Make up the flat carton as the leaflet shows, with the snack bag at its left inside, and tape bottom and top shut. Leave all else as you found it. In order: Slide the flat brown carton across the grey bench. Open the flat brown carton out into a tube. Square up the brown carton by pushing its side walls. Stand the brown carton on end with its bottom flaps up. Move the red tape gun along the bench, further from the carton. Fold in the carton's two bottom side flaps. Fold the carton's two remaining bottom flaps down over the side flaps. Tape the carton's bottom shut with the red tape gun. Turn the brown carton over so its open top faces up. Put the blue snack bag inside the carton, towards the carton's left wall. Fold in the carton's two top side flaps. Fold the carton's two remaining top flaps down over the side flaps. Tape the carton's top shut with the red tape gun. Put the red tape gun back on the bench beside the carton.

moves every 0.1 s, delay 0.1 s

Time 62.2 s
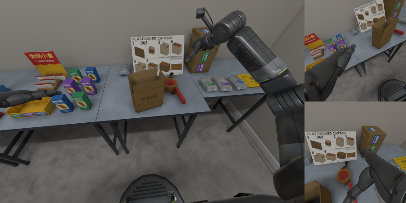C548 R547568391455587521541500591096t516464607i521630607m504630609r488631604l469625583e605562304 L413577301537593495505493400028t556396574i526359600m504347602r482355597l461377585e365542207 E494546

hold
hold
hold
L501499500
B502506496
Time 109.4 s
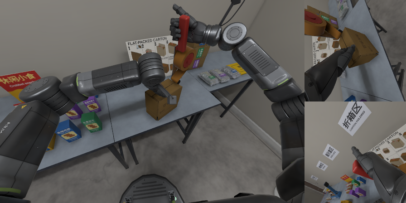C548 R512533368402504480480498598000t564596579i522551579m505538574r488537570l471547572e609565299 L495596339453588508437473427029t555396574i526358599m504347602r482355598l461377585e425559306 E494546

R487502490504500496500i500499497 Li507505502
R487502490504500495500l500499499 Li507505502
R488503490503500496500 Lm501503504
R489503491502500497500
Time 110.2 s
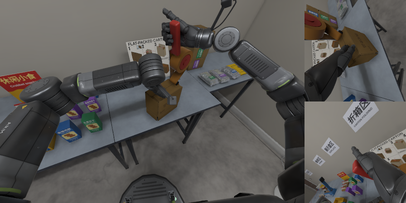C548 R504536361403514481480492598000t565596579i522551579m505538574r488537570l471547572e610562299 L495596339452587507438472427031t555396574i527356594m505346601r482355598l461377585e426560306 E494546

hold
Lm500503503
Li506508508m500505505
R497501499 Li506508509m500504504
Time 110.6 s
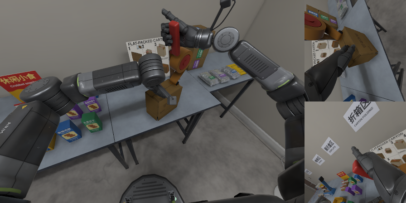C548 R504536361403515481479492598000t565596579i522551579m505538574r488537570l471547571e610562299 L495596339452588507438472427031t555396574i527355594m504346601r482355598l461377585e426560306 E494546

R494502497500500500500 Lm500504504
R491503494501500499500 Li506508509m501505504
R488504491501500498500 Li506509509
R486505489501500498500 Li506509510
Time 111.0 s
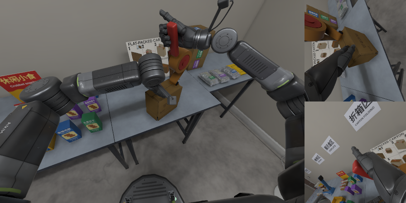C548 R501537359403518481479490597000t565596579i522551579m505538574r488537570l471547571e610561299 L495596339452588507438472427030t555396574i527356595m504348602r482355598l461377585e426560306 E494546

R484506488502500498500 Lm501505505
R484506488502500498500 Lm501504504
R483506488502500498500e499490502
R483506488501500498500 Li506510509
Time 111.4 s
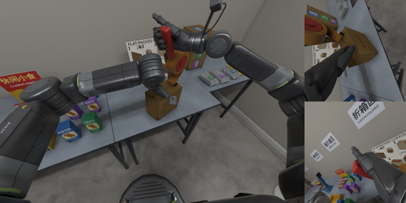C548 R496539354405524482478487597000t565596579i522551579m505538574r488537570l471547571e609557300 L495596339452588507438472427029t555396574i527356597m504349603r482355598l461377585e426560306 E494546

R484506488501500499500 Li506510509
R484506488502500499500 Li506509509
R484506488502501499500l500500499 Lm502503504
R487505490501500499500
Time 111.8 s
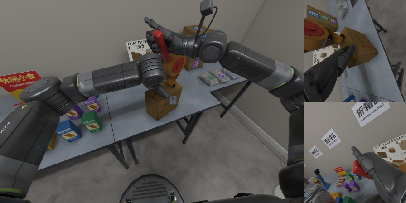C548 R490541349406529483478484596000t565596579i522551579m505538574r488537569l471547571e608554301 L495596339452588507438472427029t555396574i527356596m504349603r482355598l461377585e426560306 E494546

R492502495 Li506509508
R497501500 Li506508508m502503504
Li506509508m502502503
Li506510509m502501502
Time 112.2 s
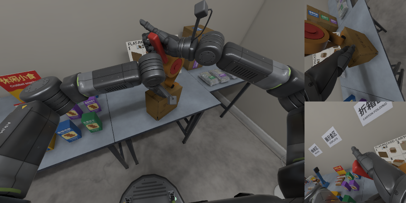C548 R488542348406530483477484596000t565596579i522551579m505538574r488537569l471547571e607554302 L495596339452588508438472427030t555396574i527356596m504348604r482355598l461377585e426560306 E494546

L496507499m502501501
L496496499i506510510m502501501e506482502
L496484499493499504500e505474502
L495479501488494497500i504510510m501500500e501481501
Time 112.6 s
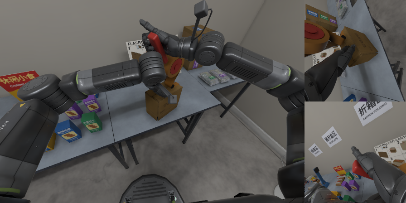C548 R488542347406530483477484596000t565596579i522551579m505538574r488537569l471547571e607554302 L494593338451587504439469428026t555396574i532362603m506349604r482355598l461377585e426555306 E494546

L495481502484488490500i500502502m499498498e495489499
L493484503481484485500i496493494e491492498
L493485503481482483500i495492492e488498497
L493487503481482482500i496493493e488507497
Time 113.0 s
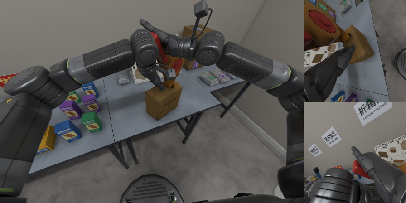C549 R488542347406530483477484596000t565596579i522551579m505538574r488537569l471547571e607554302 L493587338469592475446462425028t555396574i529360600m505347602r482355598l461377585e423551305 E494546

L493488503481482482500e488512496
L493489503481482482500e488513496
L492489503481481482500
L493491503482482482500
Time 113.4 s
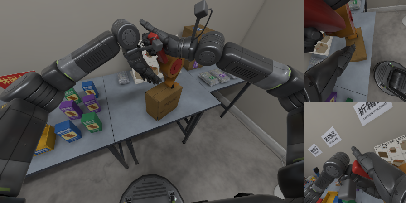C549 R488542347406530483477484596000t565596579i522551579m505538574r488537569l471547571e607554301 L492582339503585447455454423030t555396574i527356597m505347602r482355598l461377585e418556304 E494546

L495491504482482482500
L499492507481482482500
L503492509482483482500
L507493511482482482500
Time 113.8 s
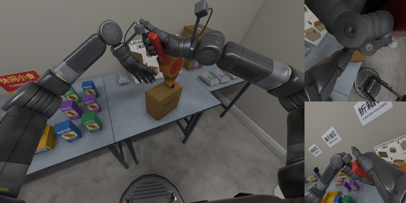C549 R488542347406531483477484596000t565596579i522551579m505538574r488537569l471547571e608554301 L493578341537564433461445426030t555396574i527356597m505347602r482355598l461377585e415563302 E494546

L508493511482482482500
L509494512481482482500
L509494512481482481500
L510494511481482482500
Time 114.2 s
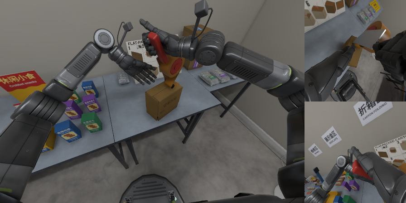C549 R488542347406531483477484596000t565596579i522551579m505538574r488537569l471547571e608554301 L498574346567533433464436432030t555396574i527356597m505347602r482355598l461377585e415571300 E494546

L510494510481482482500
L510494510482483482500
L509496509484484483500
L506504505489489489500
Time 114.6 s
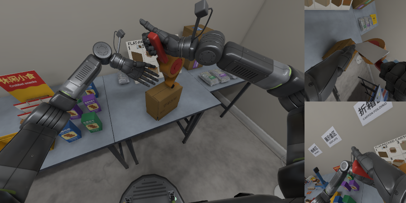C549 R488542347406531483477484596000t565596579i522551579m505538574r488537569l471547571e608554301 L502571351585499448462429440030t555396574i527356597m505347602r482355598l461377585e415581297 E494546

L502512501494494495500
L498514498
L495512496
L496509495r499503502l499500500
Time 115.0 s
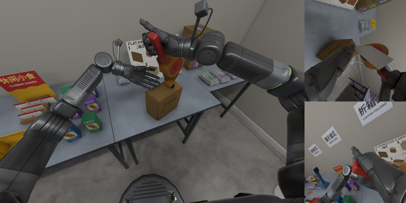C549 R488542347406531483477484596000t565596579i522551579m505538574r488537569l471547571e608554301 L502575352588492452462428441030t555396574i527356597m505347602r485356599l463378586e414586294 E494546

Lr497502502
Rr500501496 Lr496501500l496498498
Lr495497496
Lr494495494l495497496
Lr494496494l494496495e498497500
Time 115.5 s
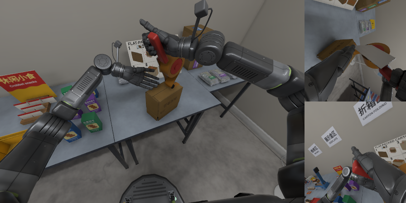C549 R488542347406531483478484596000t565596579i522551579m505538574r488537569l471547571e608554302 L502575351588492452462429441030t555396574i527356597m505347602r485359601l465379588e413587294 E494546

L499504499r494495493l493496495e491488501
Lr493496494l493497496e485480502
Lr494497496l493498496e484476503
Lr494496496l492498495e485475502
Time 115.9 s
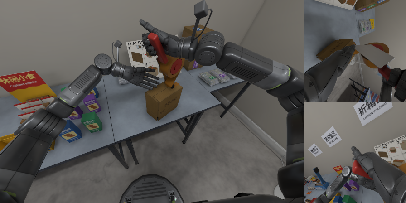C548 R488542348406531483477484596000t565596579i522551579m505538574r488537569l471547571e608554302 L502575352587492452461429441030t555396574i527356597m505347602r483358599l463378587e409580295 E494546

Ll491498495e487475502
Ll491497495e489475502
Ll491498496e491475502
Lr494495494e493474502
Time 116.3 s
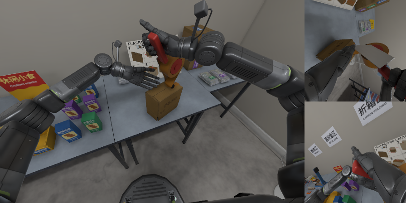C548 R488542348406531483477484596000t565596579i522551579m505538574r488537569l471547571e608554302 L502575352587492452461430440030t555396574i527356597m505347602r482357599l462378586e404570296 E494546

Lr495495494l491498496e495479502
Lr495494493
Lr495494492
Lr495493491
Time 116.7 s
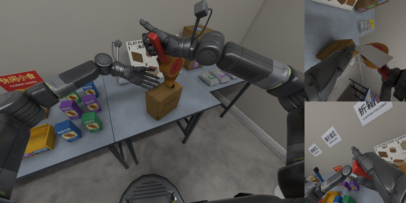C548 R488542347406531483477484596000t565596579i522551579m505538574r488537569l471547571e607554302 L502575352587492452461430440030t555396574i527356597m505347602r482357600l461378586e403565296 E494546

hold
Lr496493490l491497495
Lr496493491
R498501499 Lr496493490l491497495
R492504494498499500500 Lr496493490l491497494
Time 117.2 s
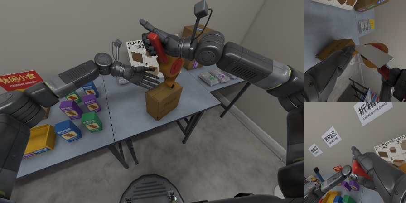C548 R488542347406531483477484596000t565596579i522551579m505538574r488537569l471547571e607554302 L502574352587492452461430440030t555396574i527356597m505347602r482356599l461377586e403565296 E494546

R485507489498497498500
R481509486499497497500 Ll490496493
R481509486500498498500 Lr496493490l490497493
R481509485500499499500 Lr496493489
